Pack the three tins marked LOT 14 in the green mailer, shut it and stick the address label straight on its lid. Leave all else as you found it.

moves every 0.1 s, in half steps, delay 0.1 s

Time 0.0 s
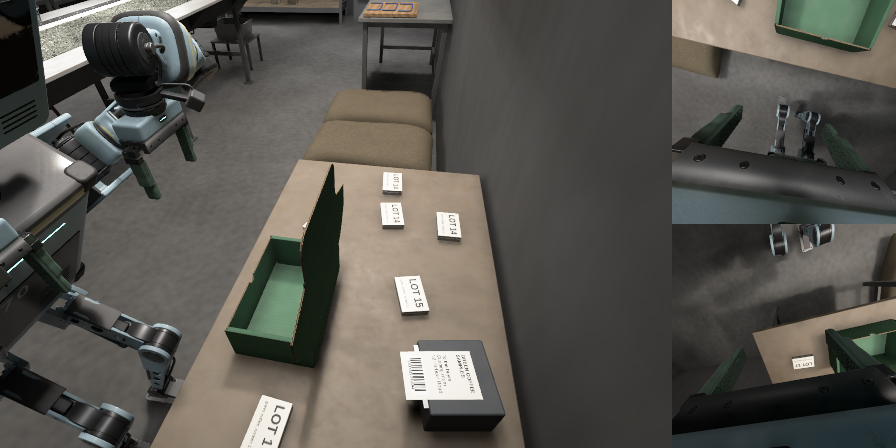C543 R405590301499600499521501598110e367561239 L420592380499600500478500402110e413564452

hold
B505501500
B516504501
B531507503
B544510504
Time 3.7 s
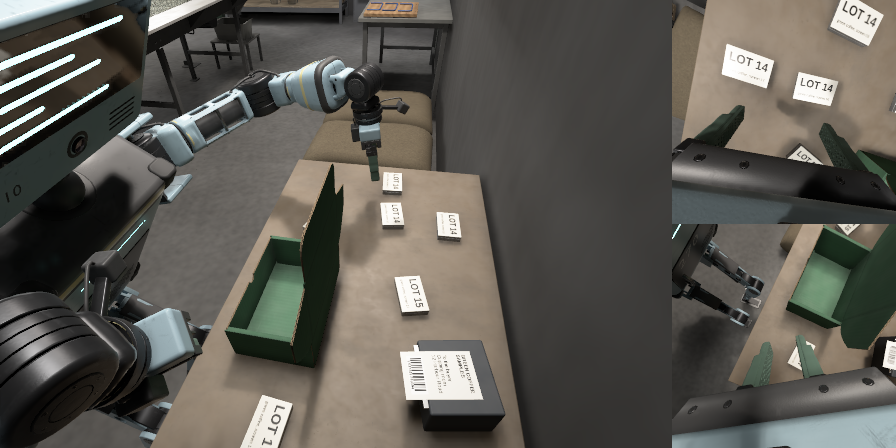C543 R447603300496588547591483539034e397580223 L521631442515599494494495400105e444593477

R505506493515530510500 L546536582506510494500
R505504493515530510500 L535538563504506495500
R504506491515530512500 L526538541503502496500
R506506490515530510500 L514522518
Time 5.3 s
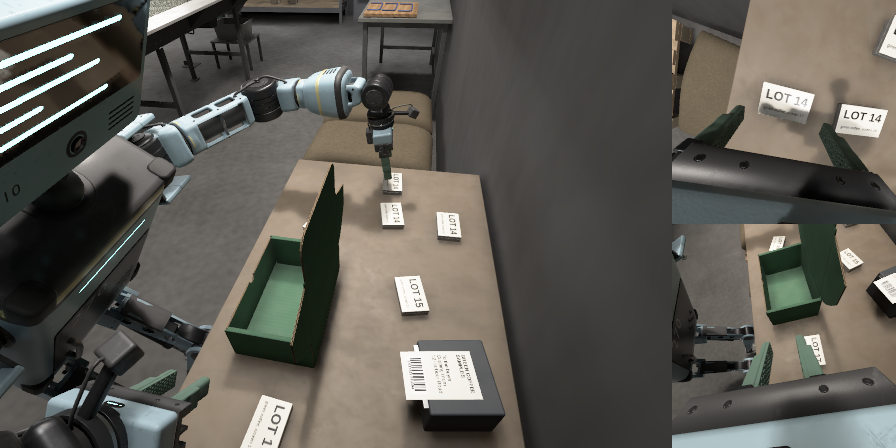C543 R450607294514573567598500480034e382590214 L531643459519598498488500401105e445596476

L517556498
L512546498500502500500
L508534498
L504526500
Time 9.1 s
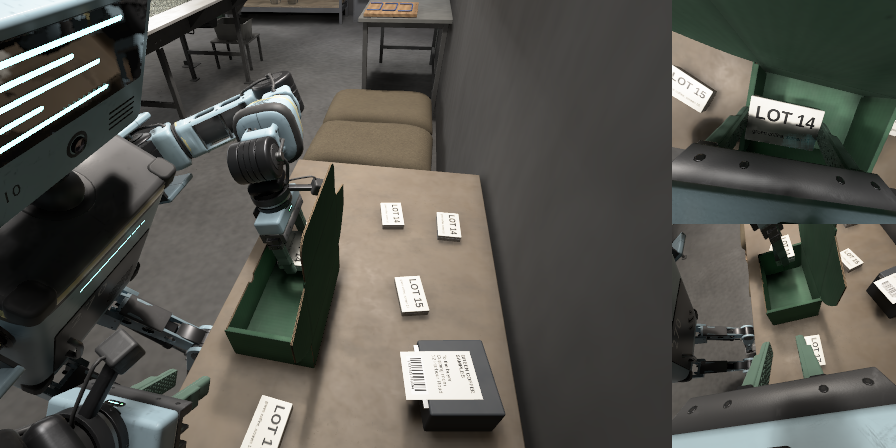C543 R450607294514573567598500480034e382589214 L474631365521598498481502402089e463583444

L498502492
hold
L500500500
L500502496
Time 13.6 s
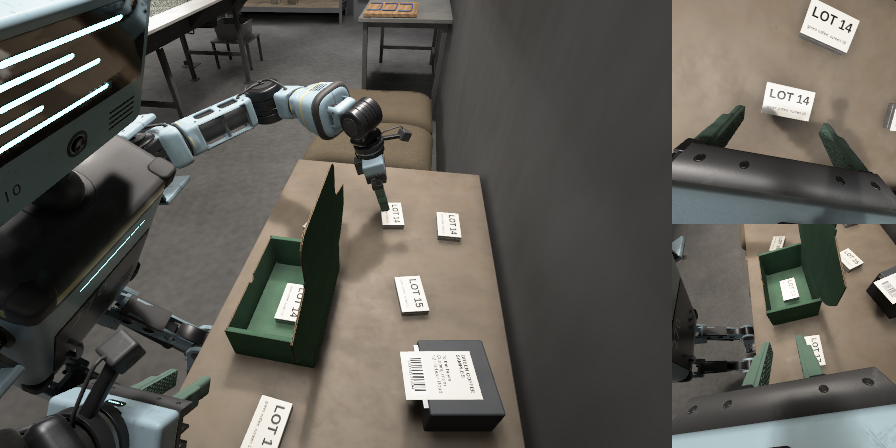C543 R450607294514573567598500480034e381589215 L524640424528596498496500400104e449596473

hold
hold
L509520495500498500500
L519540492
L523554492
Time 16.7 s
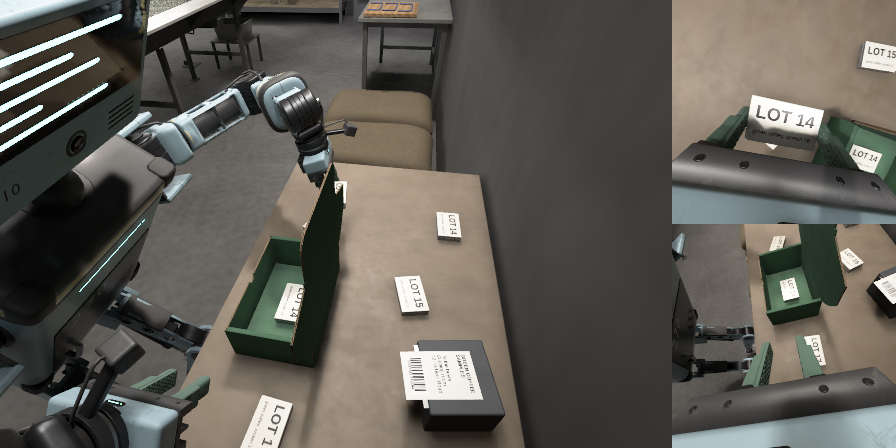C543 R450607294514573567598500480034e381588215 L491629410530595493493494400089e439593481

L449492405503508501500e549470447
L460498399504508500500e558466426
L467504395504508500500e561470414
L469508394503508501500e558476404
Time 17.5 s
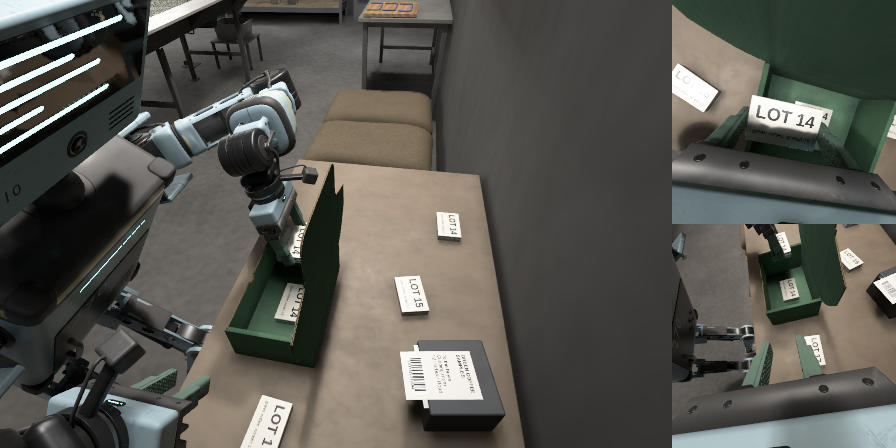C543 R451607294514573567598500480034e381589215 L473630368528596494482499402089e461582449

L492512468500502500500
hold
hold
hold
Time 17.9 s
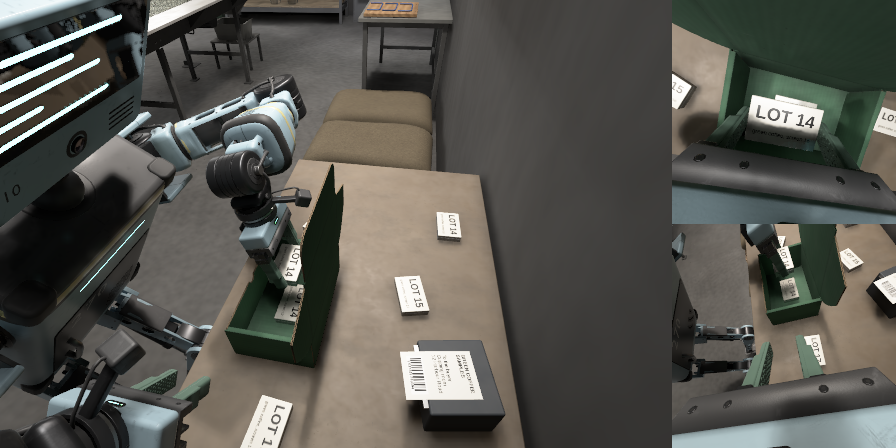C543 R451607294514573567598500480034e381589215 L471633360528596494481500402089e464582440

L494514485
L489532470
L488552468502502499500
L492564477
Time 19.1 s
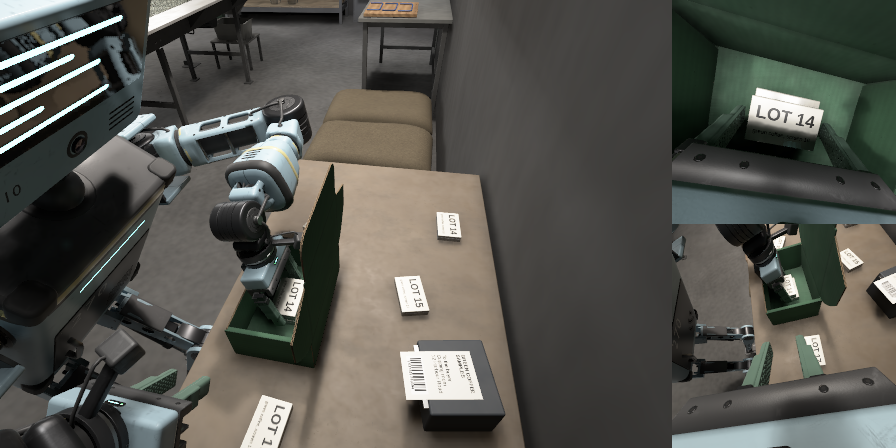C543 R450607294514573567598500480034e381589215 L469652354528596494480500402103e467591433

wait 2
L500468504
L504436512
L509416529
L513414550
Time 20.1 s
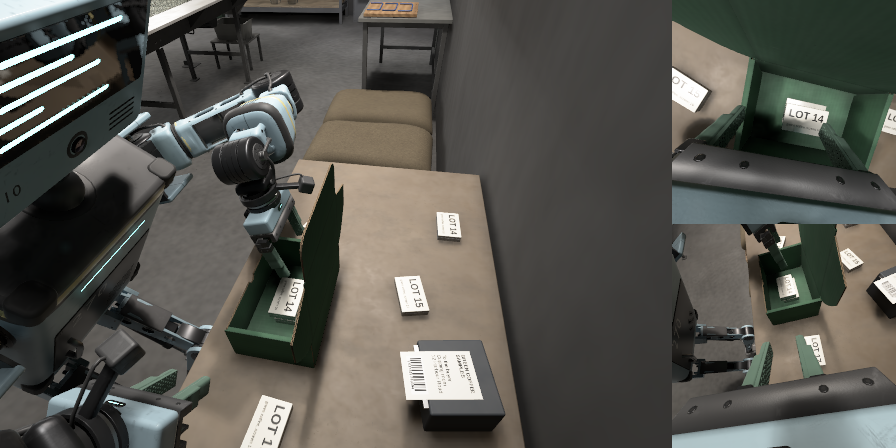C543 R450607294514573567598500480034e381589215 L473629368528596494480500402103e460582449

L538482602504500498500e455516585
L543490602504500498500e453520577
L546498600504502498500e452522568
L550502598505502497500e455524560
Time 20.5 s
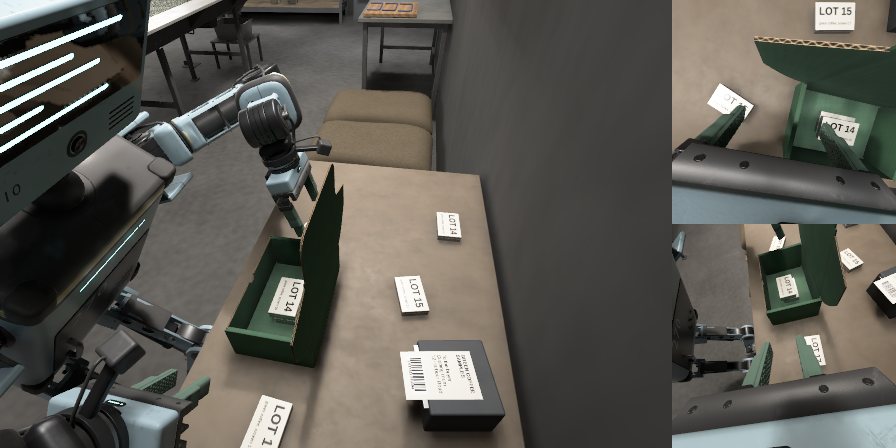C543 R450607294514573567598500480034e381589215 L481624390529596495479501402103e451585467

L559508593505502497500e462524547
L568512586506502499500e472520533
L580514571505504497500
L591516552506504494500
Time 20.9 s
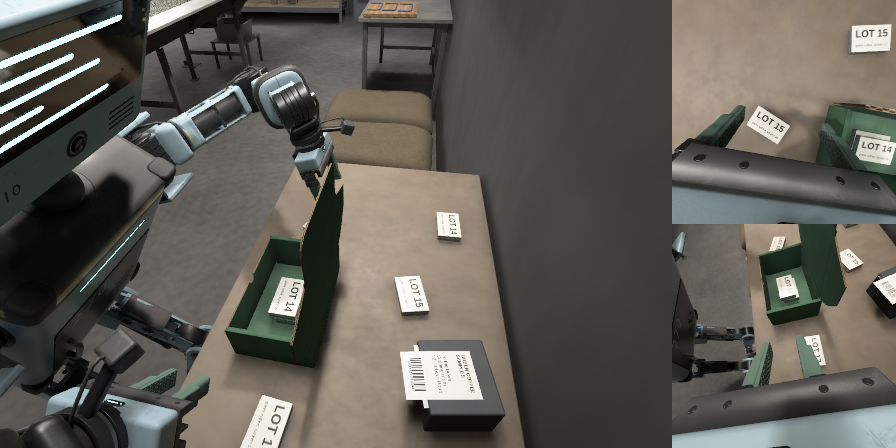C543 R450607294514573567598500480034e381589215 L494625410530595498477505403103e442590478

L601518528
L607520505502500495500
L610520489499498494500e545500452
L608518481496496493500e544500447
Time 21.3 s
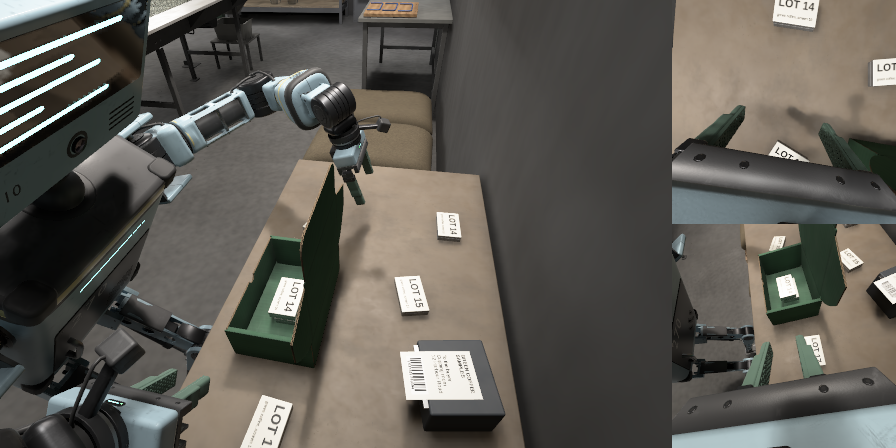C543 R450607294514573567598500480034e381589215 L515629417532595500476508403103e446592474

L607518480493494490500e546502442
L608520481489494492500
L609522488489494492500
L605526494491494491500
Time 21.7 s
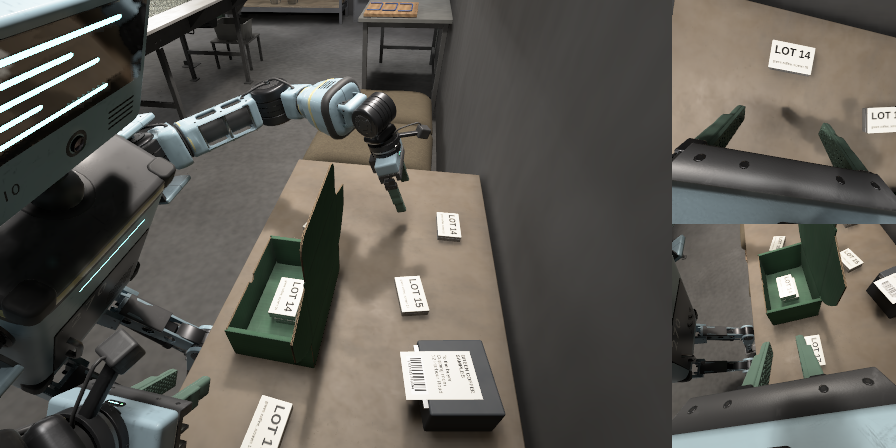C543 R450607294514573567598500480034e381588215 L538634415537593496480504402103e456593462

L586530495494494492500
L558532494
L528520494
hold
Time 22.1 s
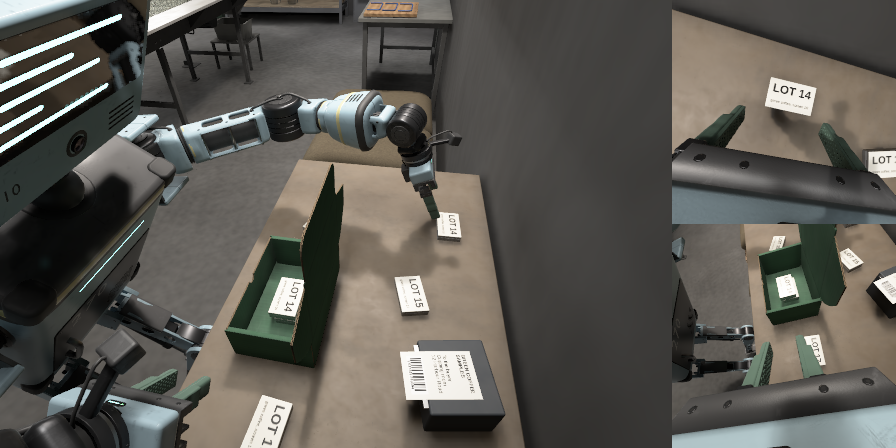C543 R451607294514573567598500480034e381588215 L556640414540591494483501401103e463597450

L501498497499500498500
hold
hold
hold
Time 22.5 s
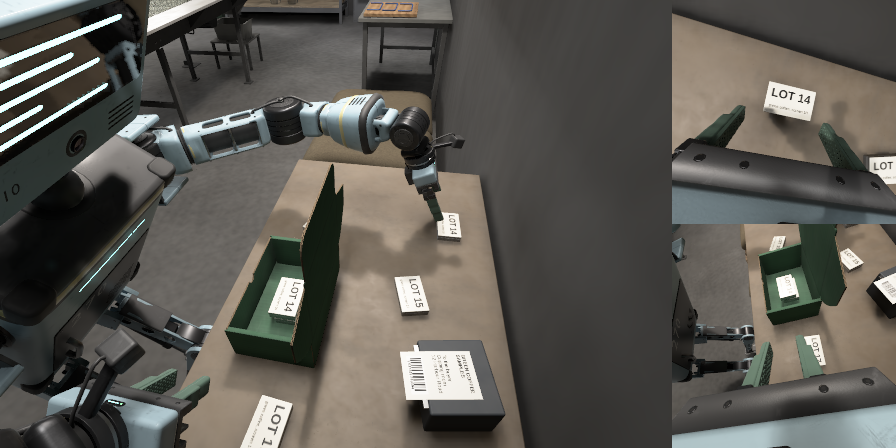C543 R450607294514573567598500480034e381588215 L557641414541591493483500401103e464598449

L511520494
L523540488
L529552482
L528552485500502500500
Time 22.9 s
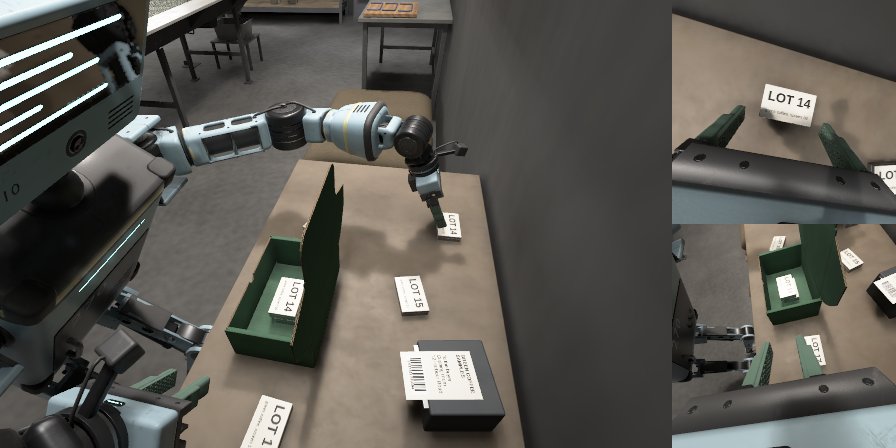C543 R450607294514573567598500480034e381588215 L560646412541591493483500401103e465600445

L522546491
L518536495
L512526498
L508518498
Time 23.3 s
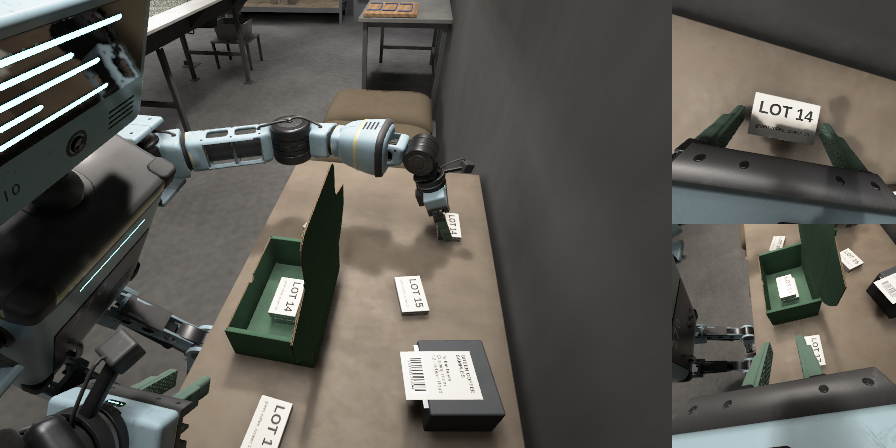C543 R450607294514573567598500480034e381588215 L565655410541591493482500402103e468605437

L504508500
L502502499
hold
L500500500500500500481
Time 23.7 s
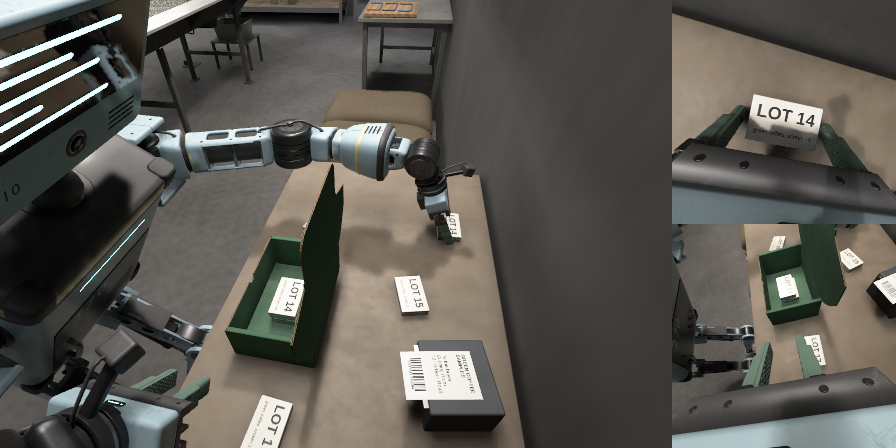C543 R450607294514573567598500480034e381588215 L565657410541591493482500402103e468606434

hold
hold
hold
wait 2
L483476502e493480533
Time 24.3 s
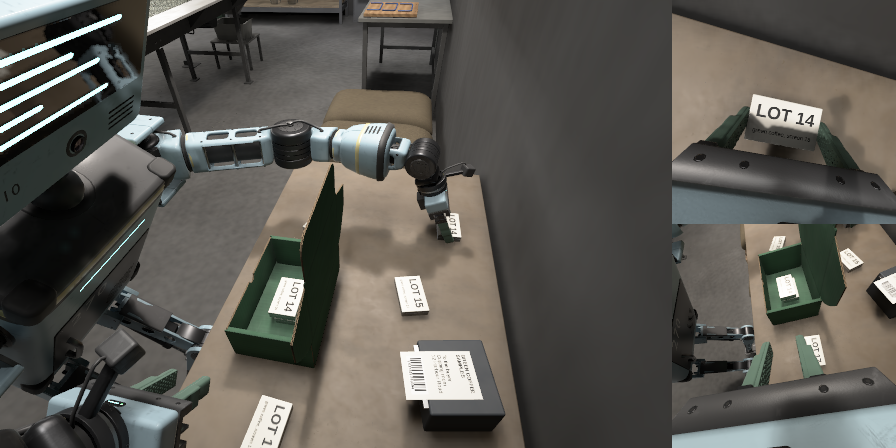C543 R450607294514573567598500480034e381588215 L565657410541591493482500402089e468606434

L463454504
L442450501
L426462496
L411472495
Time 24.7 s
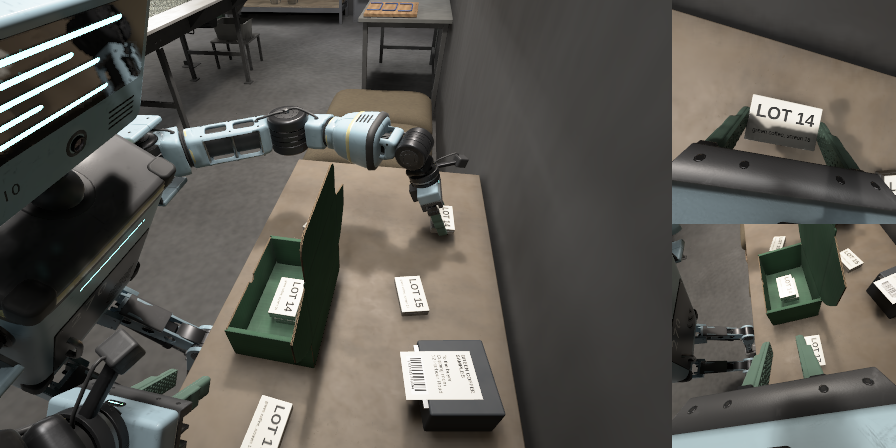C543 R450607294514573567598500480034e381588215 L558650411542591493482500402089e465602446

L399480497e456486584
L393482502496502502500e454484579
L392480510
L397474516
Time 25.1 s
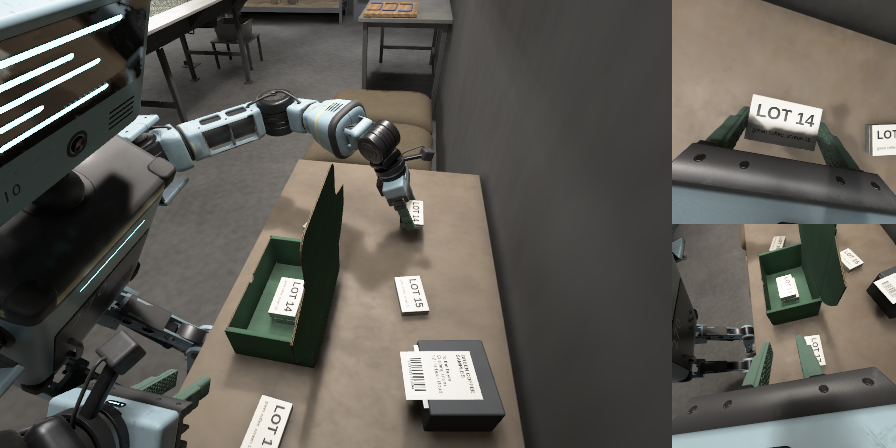C543 R451607294514573567598500480034e381588215 L541646410542591493482500402089e455598464

L398468520
L399462519499502503500
L400458517
L401458509e449488541
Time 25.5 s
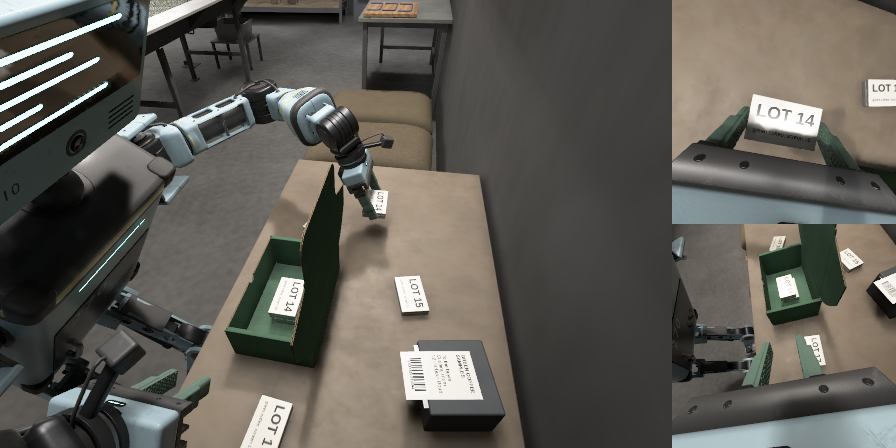C543 R451607294514573567598500480034e381588215 L516638414541591491481498402089e444597478

L402456498e458482531
L405460475
L413466451
L425476431500502500500
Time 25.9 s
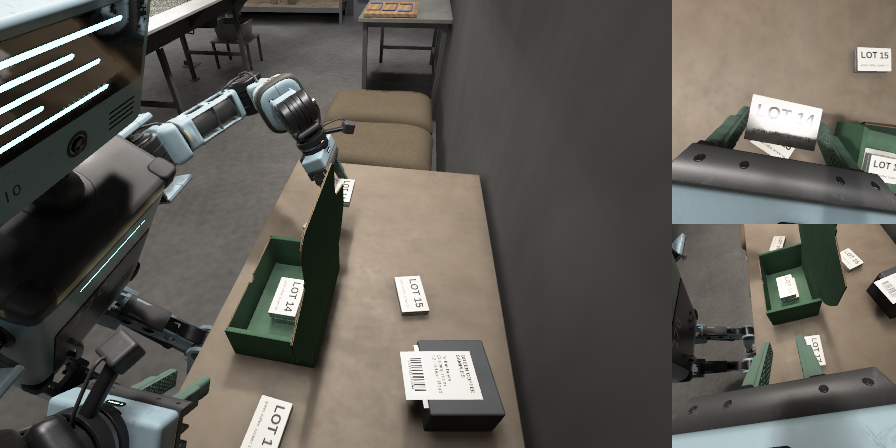C543 R450607294514573567598500480034e381589215 L497631414540591491481498402089e435595485

L437486416
L449494405
L460500399e565466422
L464504394502500499500e567462413
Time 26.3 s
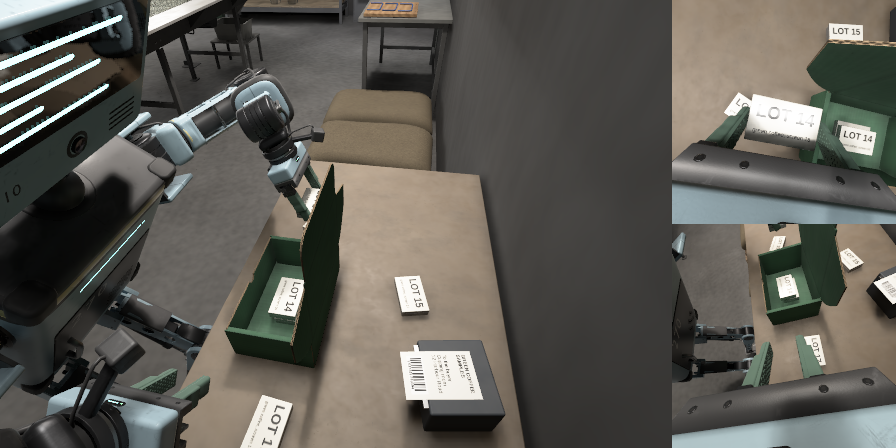C543 R450607294514573567598500480034e381589215 L481626396541591491480499402089e444590476

L469508394e564468403
L473512397e557476398
L477518397
L480520407500502500500
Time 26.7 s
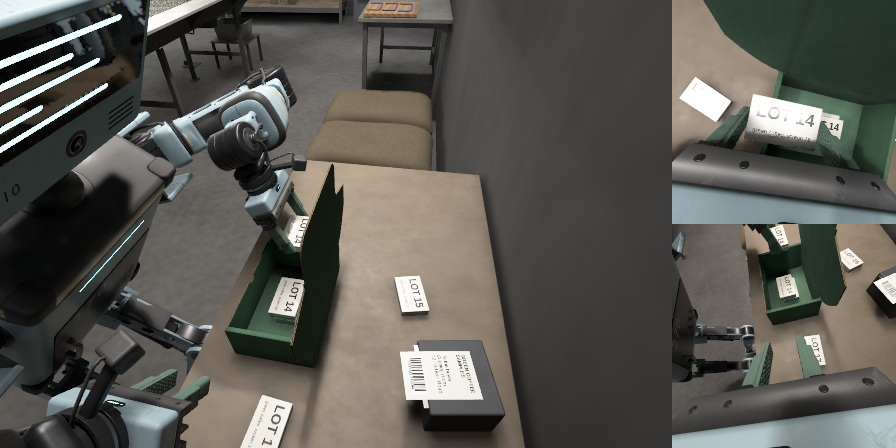C543 R450607294514573567598500480034e381588215 L474628374541591492481500402089e458583456

L484522427
L491514457
L496506484
hold
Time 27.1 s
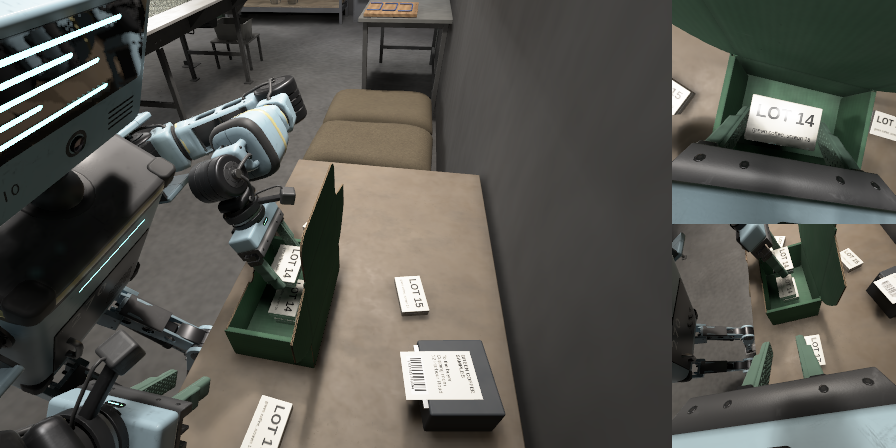C543 R451607294514573567598500480034e381588215 L470632358541591492480500402089e464583439

hold
L499502498
L495520487
L492540477
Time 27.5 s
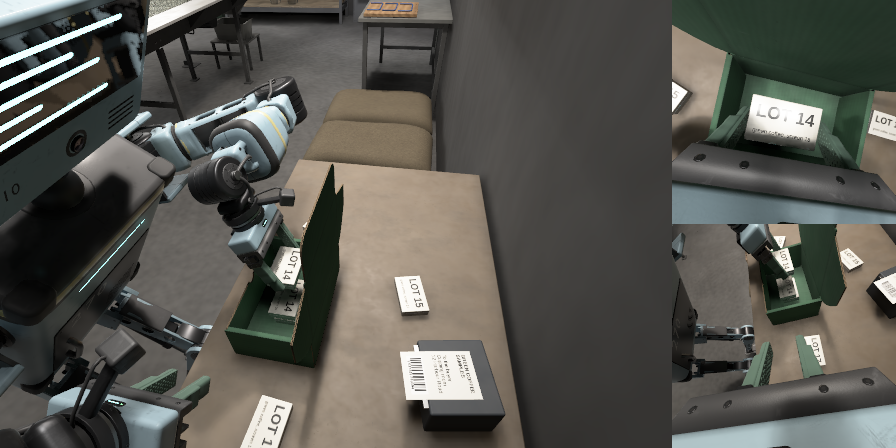C543 R450607294514573567598500480034e381588215 L470632358541591492480500402089e464583438

L493552479e511522474
L496554488e508520485
L498544496
L500532500500500500514
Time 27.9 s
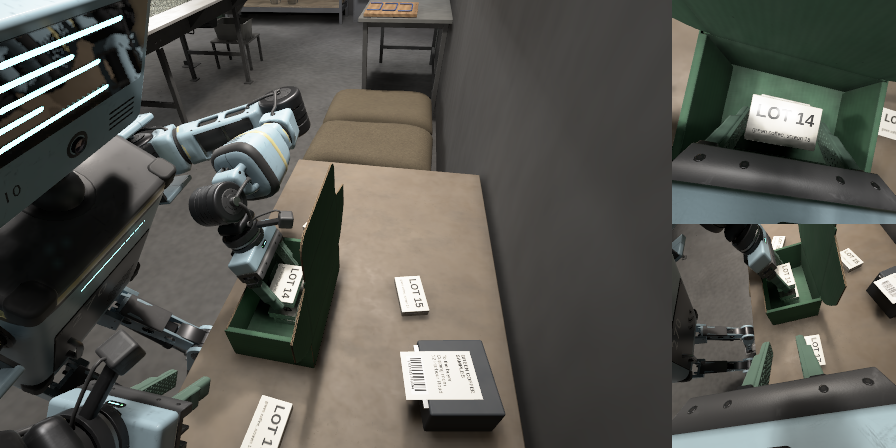C543 R450607294514573567598500480034e381589215 L469643354541591492480500402089e467587433

L500516500
hold
hold
hold
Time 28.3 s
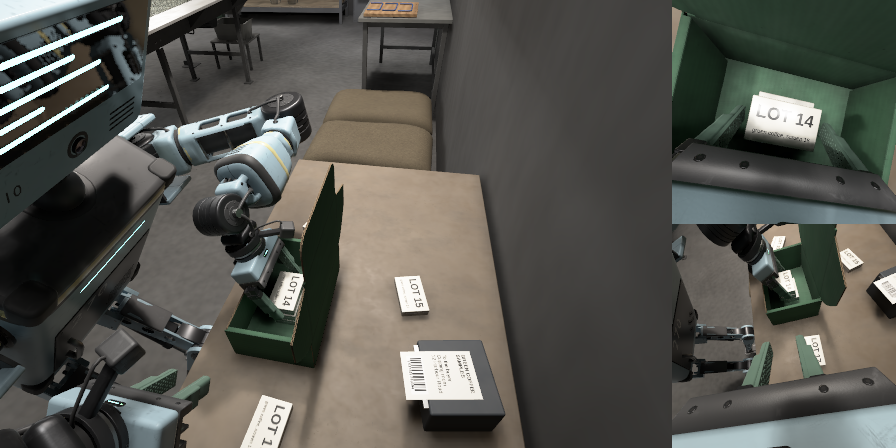C543 R450607294514573567598500480034e381589215 L469647354541591492480500402103e467589433

hold
L500476500
L500448500
L499426503
L500418504
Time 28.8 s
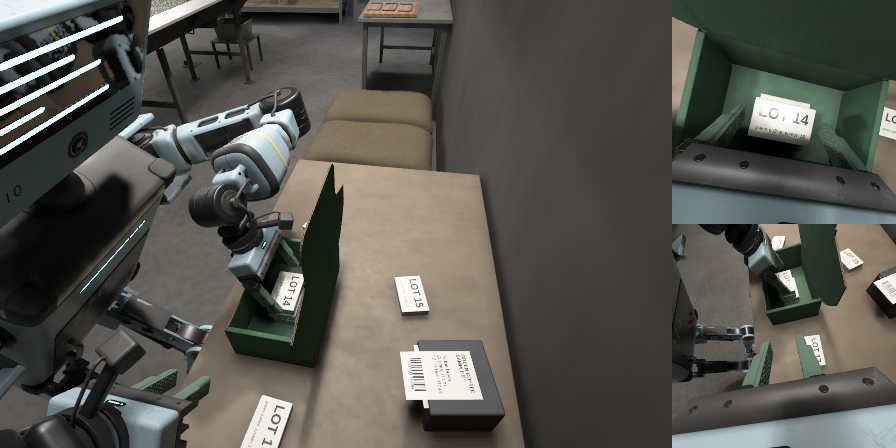C543 R450607294514573567598500480034e381589215 L469640354541591492480500402103e467587433

L499424514e484458513
L496438522502498499500e484462522
L492462532500500500500e485480528
L486484533e489494535
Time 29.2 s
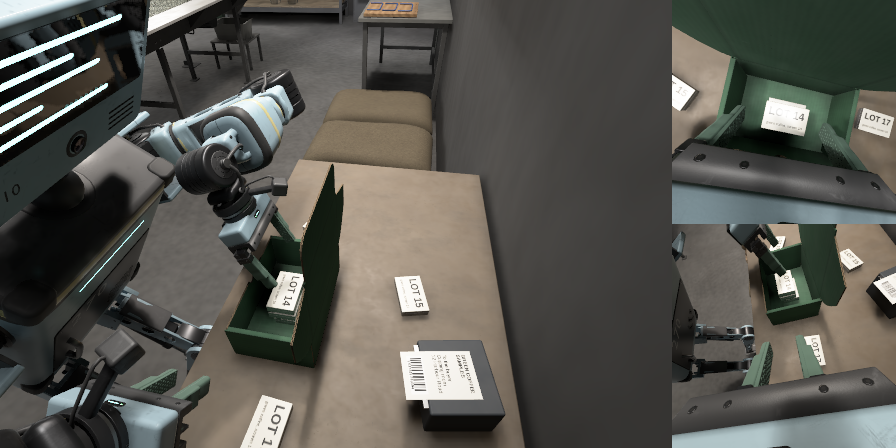C543 R450607294514573567598500480034e381588215 L468625357541591492481501402103e463578436

L490494523
hold
L500502500500500500500
L499502498
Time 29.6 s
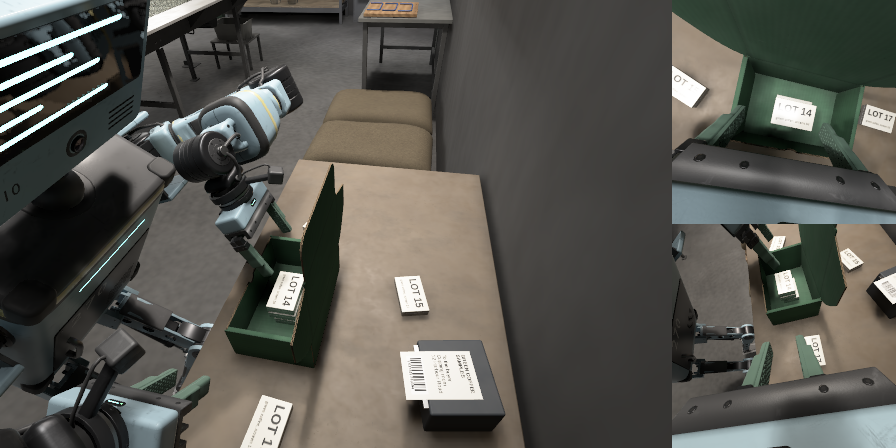C543 R450607294514573567598500480034e381588215 L466623361541591492480500402103e462578441

B499500500
B491502500
B476506500
B461509501
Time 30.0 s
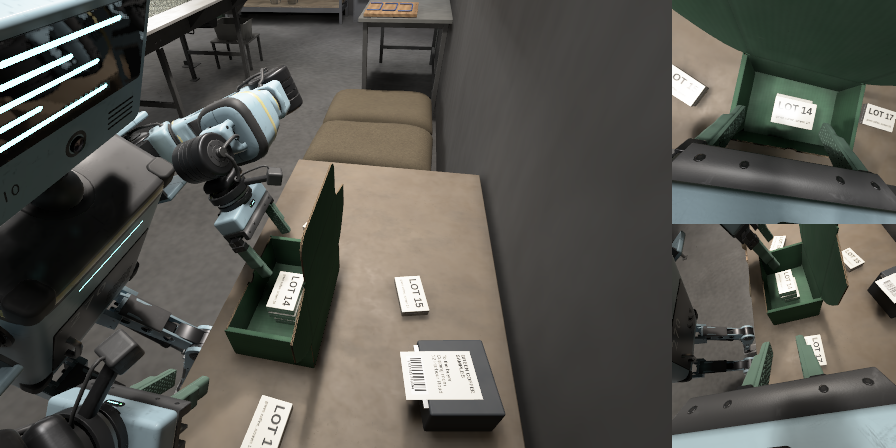C543 R449608295514573567598500480034e380588215 L465624362541591492480500402103e461578442

B451511501
B449512501
B455511500
B468507500
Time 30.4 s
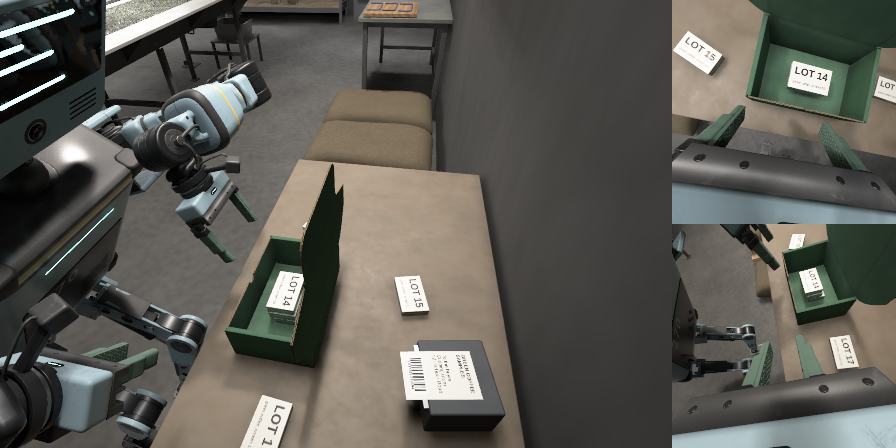C543 R429607304514573567598500480034e363588223 L445623371541591492480500402103e443578450

B484504500
hold
hold
hold
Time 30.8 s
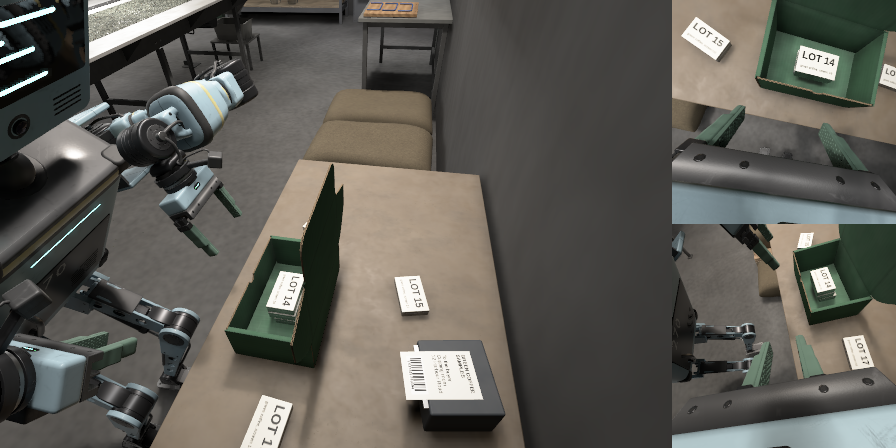C543 R423607307514573567598500480034e354588227 L439624374541591492480500402103e434578454

hold
hold
hold
hold
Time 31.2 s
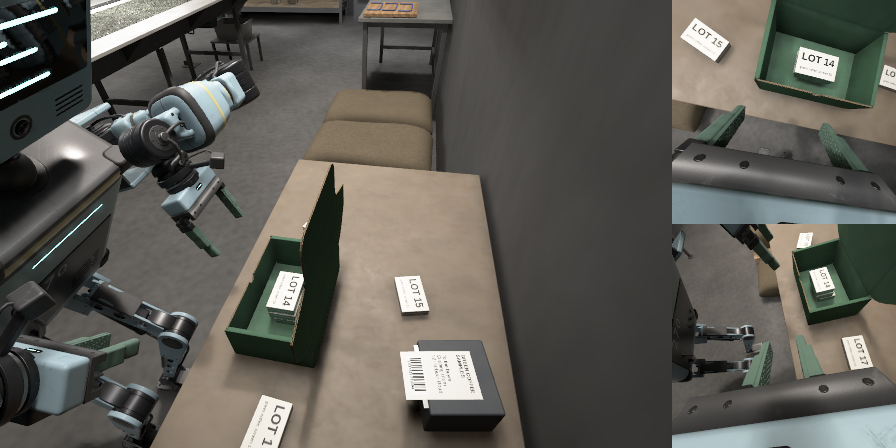C543 R424607307514573567598500480034e355588227 L439624374541591492480500402103e435578454

R528498497 L523502508500510500486
R557496492 L544502520500522500469
R580498489 L557502526501530502500
R594498484 L556500525503534501471
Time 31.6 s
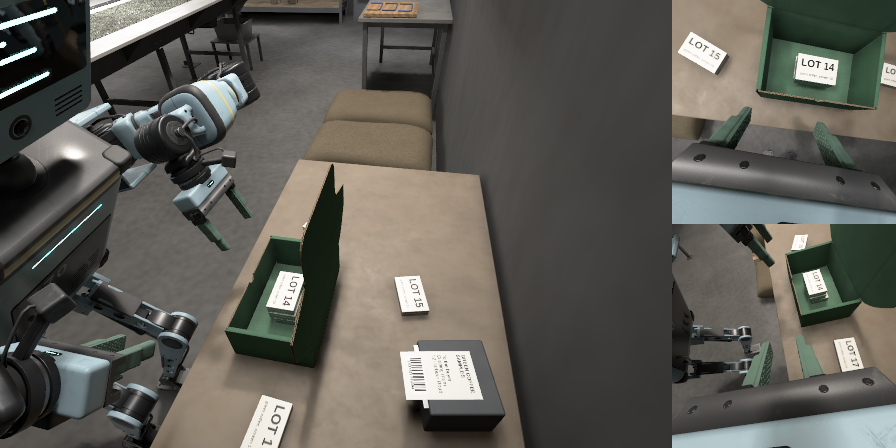C543 R432607306514573567598500480034e359588228 L445624377540591488470500405079e434580458

R598496480e566488531 L550498521502536499500
R599494477e567482537 L543496518500538500485
R598494475 L539492518500538500500
R598496475 L536490517502538499489
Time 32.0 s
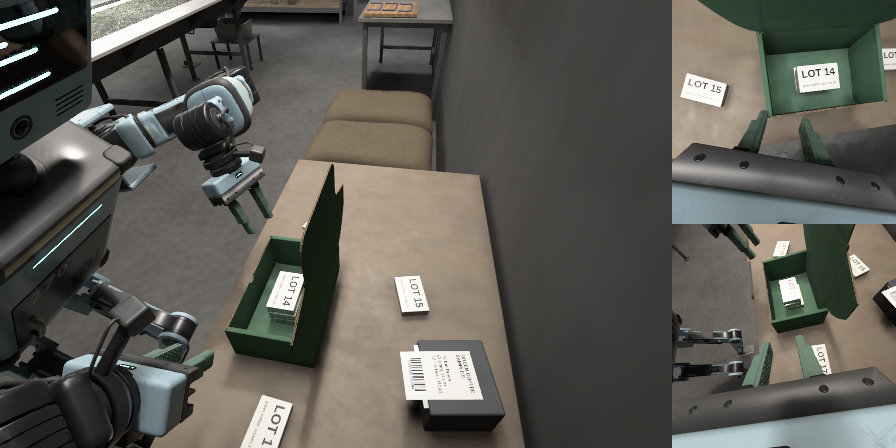C543 R453606301513573567598500480034e373585235 L456623381534591478445500416044e431586468

R600498479 L536486517503538501500
R597502483 L537482514501538502500
R580508494 L538480516500538500500e493504513
R557512501 L539478518502538499500e495496507
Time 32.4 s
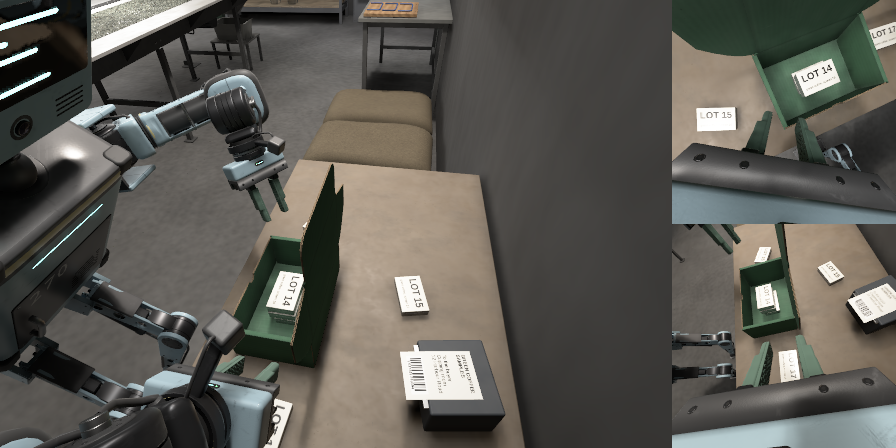C543 R473606297513573567598501481034e390585247 L464620384526592470424500435033e429589473

R530508502 L542472516502538499500e501496497
L545470517503538501500
L548466518503538501500
L551462519500538500500
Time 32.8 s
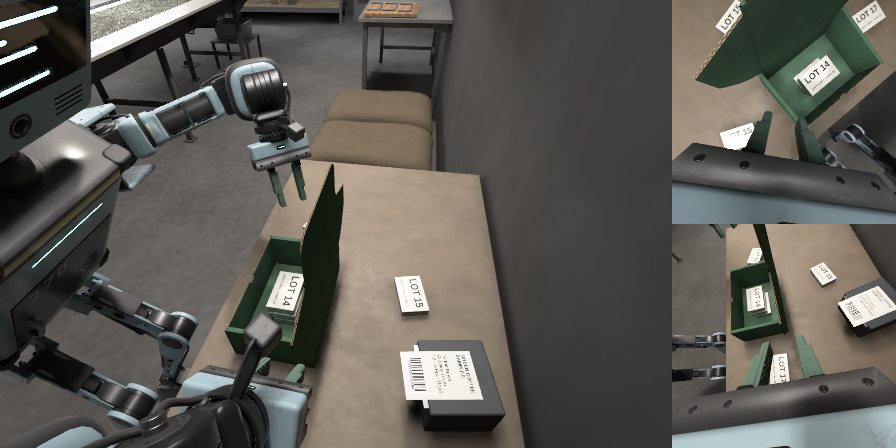C543 R479608298513573567598500480034e396585253 L473614388516592465409501459033e429589473

L553460519500538500500
L557460517502538499500
L557460517502538499500
L557462517502538499500
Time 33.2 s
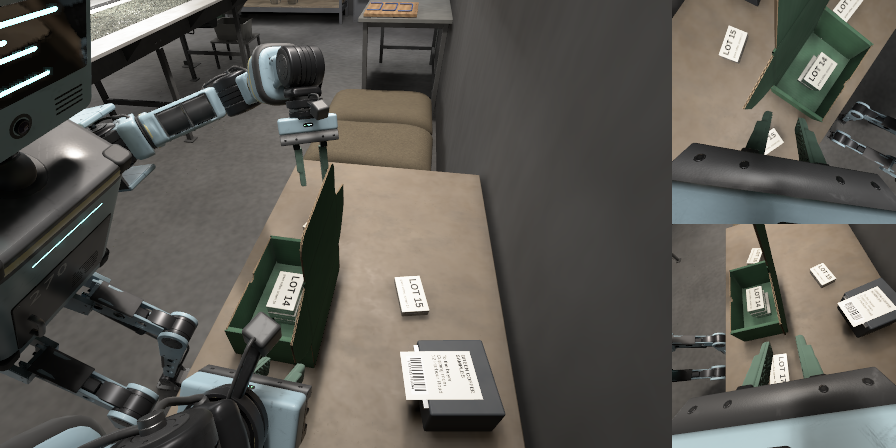C543 R479607298514573567598500480034e396585253 L485605392505592462401500486033e433587466

L553466515502538499500
L548474513502536499500
L538486507500528500500
L524498503500520500500
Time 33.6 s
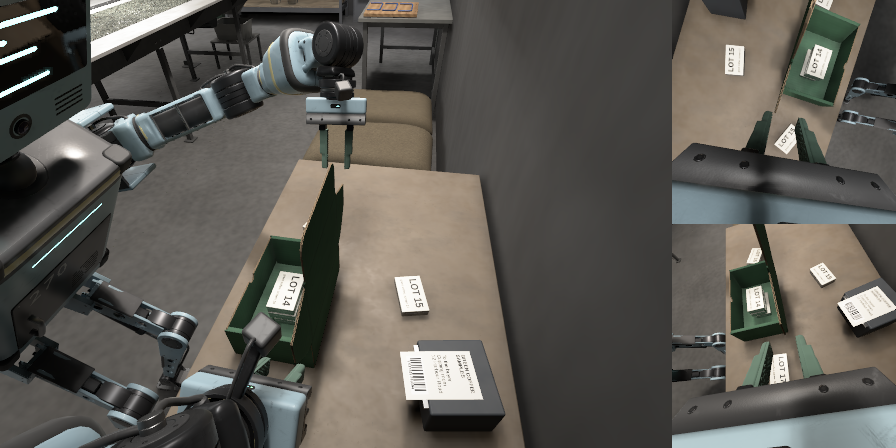C543 R479607298514573567598500480034e396585253 L496599395495592462401500514033e437582451

L512504501502510499500
hold
hold
R501518520 L501522484
